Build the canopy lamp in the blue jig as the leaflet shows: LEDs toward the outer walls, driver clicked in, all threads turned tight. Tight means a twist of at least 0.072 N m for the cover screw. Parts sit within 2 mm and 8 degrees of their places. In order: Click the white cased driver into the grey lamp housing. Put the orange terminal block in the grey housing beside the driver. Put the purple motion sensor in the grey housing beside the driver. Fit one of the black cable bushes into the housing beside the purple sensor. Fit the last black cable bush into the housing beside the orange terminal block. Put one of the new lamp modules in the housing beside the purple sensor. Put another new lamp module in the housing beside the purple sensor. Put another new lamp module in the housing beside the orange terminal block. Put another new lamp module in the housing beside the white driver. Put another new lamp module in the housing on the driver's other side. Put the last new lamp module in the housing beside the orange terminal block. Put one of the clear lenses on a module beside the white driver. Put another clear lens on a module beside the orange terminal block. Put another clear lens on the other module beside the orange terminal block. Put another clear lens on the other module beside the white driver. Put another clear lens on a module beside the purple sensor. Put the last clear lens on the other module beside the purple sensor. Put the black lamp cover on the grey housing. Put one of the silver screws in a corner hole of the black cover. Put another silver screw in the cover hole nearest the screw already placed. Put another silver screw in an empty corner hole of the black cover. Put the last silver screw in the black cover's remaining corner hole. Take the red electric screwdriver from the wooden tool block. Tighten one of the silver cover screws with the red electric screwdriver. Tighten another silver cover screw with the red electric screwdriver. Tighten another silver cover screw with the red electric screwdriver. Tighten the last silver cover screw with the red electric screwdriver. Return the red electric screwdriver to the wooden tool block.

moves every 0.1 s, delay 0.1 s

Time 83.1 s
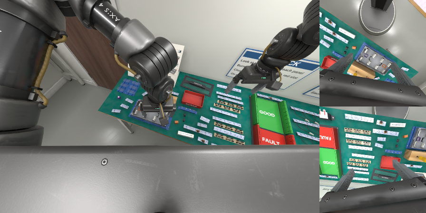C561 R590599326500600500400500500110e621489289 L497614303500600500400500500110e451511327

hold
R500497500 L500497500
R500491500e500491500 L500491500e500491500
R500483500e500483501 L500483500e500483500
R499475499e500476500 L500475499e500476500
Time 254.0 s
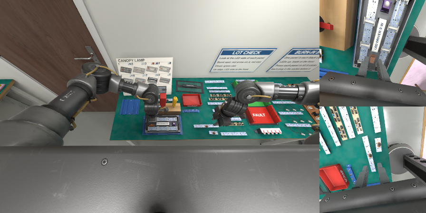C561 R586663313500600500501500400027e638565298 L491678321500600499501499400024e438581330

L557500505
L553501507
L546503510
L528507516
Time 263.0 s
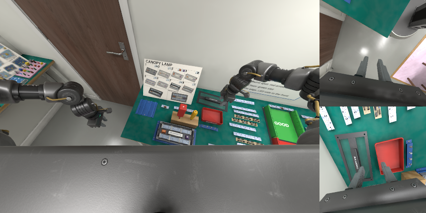C561 R611666355500600500475500403048e630564307 L411662312500600500500500400027e360561300

R519506532500506500500
R512508521500504500500
R507507510
R503503503501501499500
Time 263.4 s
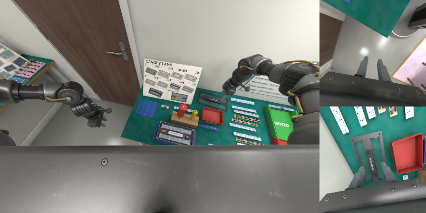C561 R619669368499600500466499406048e619568316 L411662312500600500501500400027e360561300

R500501500
hold
hold
hold
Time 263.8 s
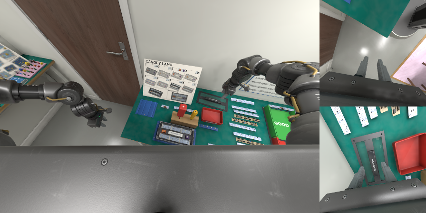C561 R619670370500600500465500406048e618569317 L411662312500600500501500400027e360561300

hold
R493515503
R486530506
R481540508
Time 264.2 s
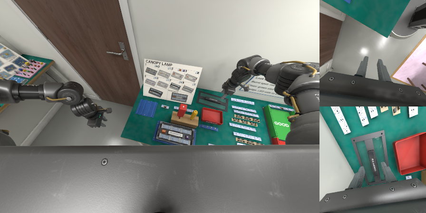C561 R618671370500600501465501406048e617570317 L411662312500600500500500400027e360561300

R483538509500501500500
R489530505
R496520501
R501515500
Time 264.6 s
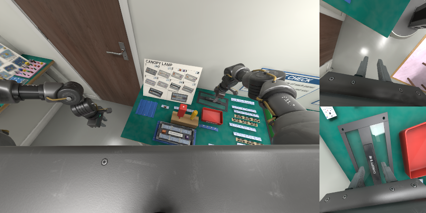C561 R612686373500600500464500407048e601583321 L411662312500600500501500400027e360561300

R501514500
R500510501
R499505501
hold
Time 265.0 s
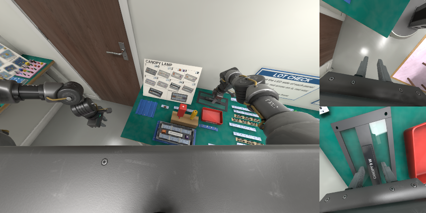C561 R612692373500600500464500407048e592590322 L411662312500600500501500400027e360561300

hold
R501500500500500500468
hold
hold
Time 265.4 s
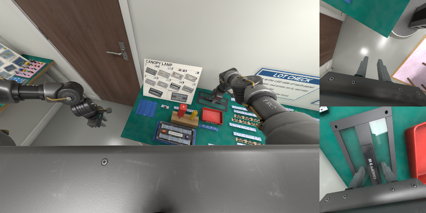C561 R612692373500600500464500407045e591590322 L411662312500600500500500400027e360561300

R500500500
hold
hold
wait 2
R500493499
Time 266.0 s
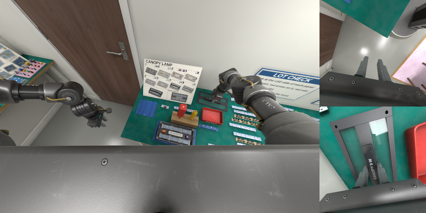C561 R612692373500600500465500406026e591590322 L411662312500600500501500400027e360561300

R500483499
R500464501500500500500
R500448500e551455494
R499442497e548454491
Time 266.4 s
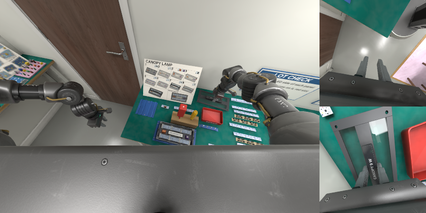C561 R612686372501600500464500407026e601584321 L411662312500600500500500400027e360561300

R497449489e541462488
R493466475499499501500
R490482461499498501500
R488494449500498500500
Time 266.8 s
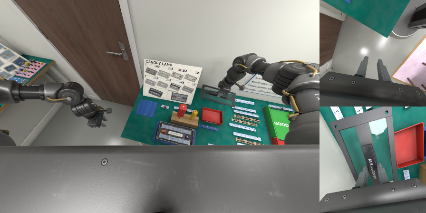C561 R611667369500600500465500406026e619569316 L411663312500600500501500400027e360562300

R486499444500498500500
R485500442500498501500
R485501442499498501500
R485501442499498501500e521499474
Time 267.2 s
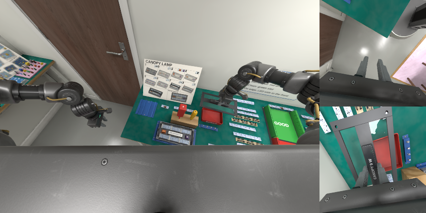C561 R605665348501600501468501405026e634568302 L411662312500600500501500400027e360561300

R485502443499498501500e516499478
R485501442499498501500
R485501443499498500500
R486501443499498500500
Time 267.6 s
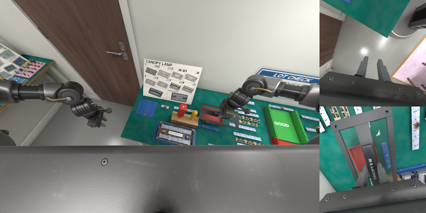C561 R599666325500600501470501404026e642567292 L411662312500600500501500400027e360561300

R485501444499498500500
R483501447499498501500
R480501453
R475501461500498500500e492512509
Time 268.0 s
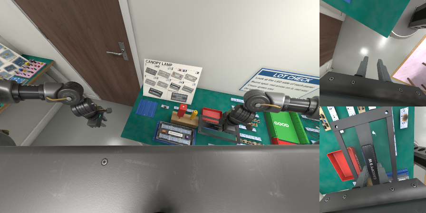C561 R593666302500600500473500404026e645570285 L411662312500600500501500400027e360561300

R469501469500498500500
R461500480
R455501488e455516553
R449501498e437507568
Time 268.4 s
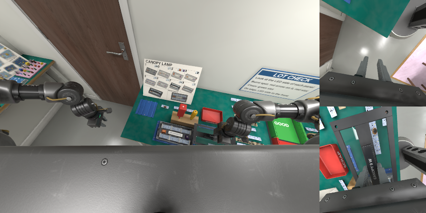C561 R581667289500600501475501403026e638577292 L411662312500600500500500400027e360561300

R446500504e426503568
R443500508e418499561
R443501508e420499548
R443500508e423498536
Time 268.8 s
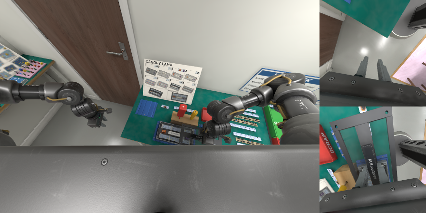C561 R560668289500600500475500403026e610580318 L411663312500600500501500400027e360561300

R443500508e425493528
R445502510e432492520
R449504510e445497511
R463508511e468504503
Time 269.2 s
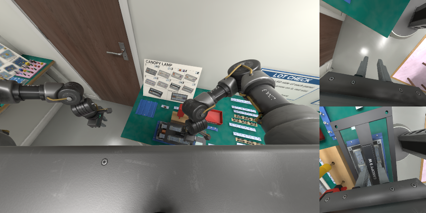C561 R537669293500600500475500403026e579578330 L411663312500600500501500400027e360562300

R479513512e488507499
R493518514
R500518515e513514493
R502512510
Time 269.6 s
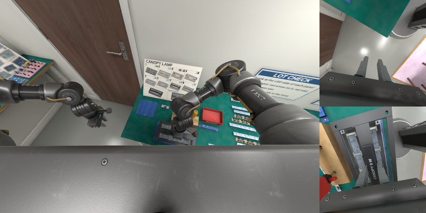C561 R526674298500600500475500403026e572580331 L411663312500600500500500400027e360561300

R501505504500500500500
hold
R500499500
hold
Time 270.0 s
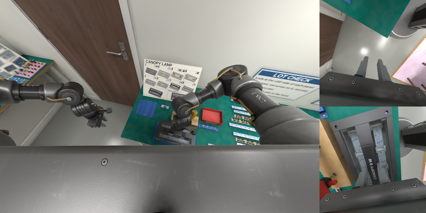C561 R526678301500600500475500403026e574583329 L411663312500600500501500400027e360562300

hold
hold
hold
R501509500
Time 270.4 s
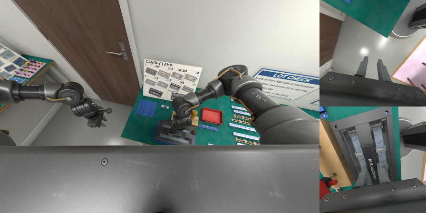C561 R526678301500600500475500403026e574583329 L411663312500600500501500400027e360562300

R501518500
R502518499
R501510499
R501506500
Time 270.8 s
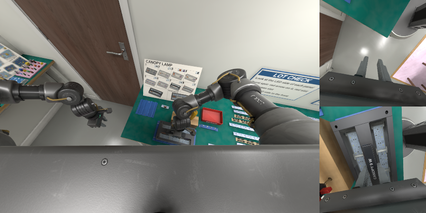C561 R527683301500600500475500403026e575587327 L411663312500600500500500400027e360562300

R500504500
R500503500
hold
hold
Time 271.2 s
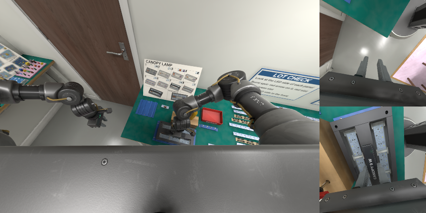C561 R527685301500600500475500403026e576588327 L411663312500600500501500400027e360562300

R500503500500500500516
hold
hold
hold
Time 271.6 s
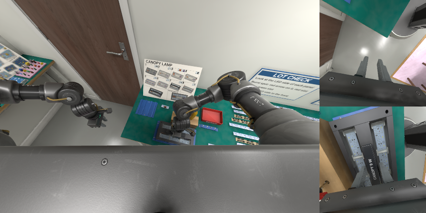C561 R527685301500600500475500403042e576589326 L411663312500600500500500400027e360562300

R500498500
R500487500
R504476499500500500481
R522480494
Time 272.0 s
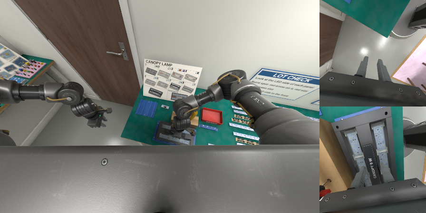C561 R527682301500600500475500403042e576588327 L411663312500600500500500400027e360562300

R543492489
R556499486e555496488
R558500485e559495483
R556500486e561494477
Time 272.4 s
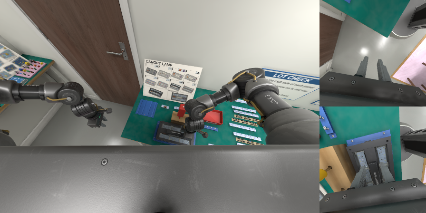C561 R544678297500600500475500403041e590584325 L411663312500600500500500400027e360561300

R552500489e562493472
R546500496e555491470
R542501503e550487471
R539501516
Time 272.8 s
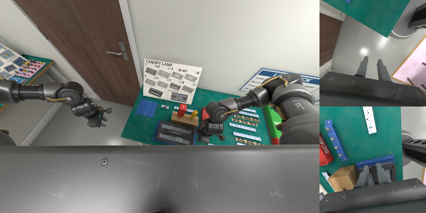C561 R564678294500600500475500403023e614581315 L411663312500600500501500400027e360562300

R534501528
R526501542
R518501549
R511503543
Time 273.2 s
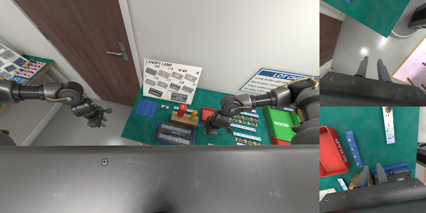C561 R577679306500600500475500403023e628574307 L411663312500600500501500400027e360562300

R507506530e496496506
R504506515
hold
R500500500
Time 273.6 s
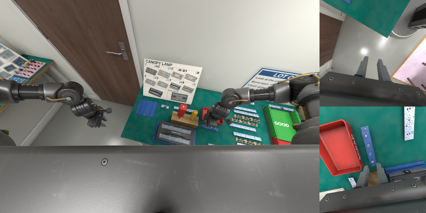C561 R580680317500600500475500403023e627572308 L411662312500600500500500400027e360561300

hold
hold
hold
R501508500
R502517499
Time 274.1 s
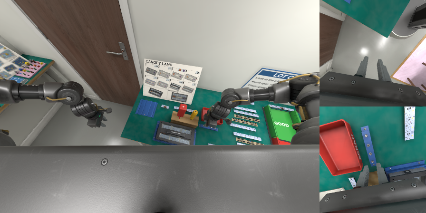C561 R580680317500600500475500403023e627572308 L411662312500600500501500400027e360561300

R501523499
R500523500
R500516500
R500508500
